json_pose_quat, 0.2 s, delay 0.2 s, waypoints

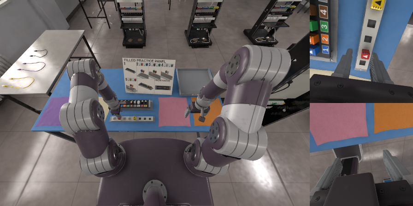R 318 -246 201, -1 0 -100, 0 -100 0, 94. L 390 264 76, 1 0 -100, -100 1 -1, 40. Base. Camera 10 0 854, 52 0 -85, 0 -100 0
{"right": {"position": [0.318, -0.246, 0.201], "rotation": [0.000, 1.000, 0.000, -0.005], "gripper": 0.094}, "left": {"position": [0.390, 0.264, 0.076], "rotation": [0.003, -0.704, 0.710, -0.002], "gripper": 0.040}, "base": [0.000, 0.000, 0.000]}

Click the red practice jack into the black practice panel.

{"right": {"position": [0.317, -0.247, 0.201], "rotation": [0.001, 1.000, 0.000, -0.001]}, "left": {"position": [0.377, 0.280, 0.045], "rotation": [0.002, -0.705, 0.709, 0.000]}}
